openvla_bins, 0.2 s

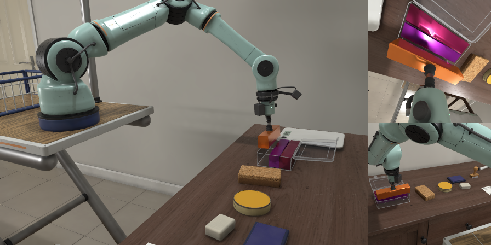R 273 25 996, 10 98 17, 24 14 -96, 0. Camera 395, -3 -96 -27

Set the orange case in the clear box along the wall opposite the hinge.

129 132 128 128 128 128 0
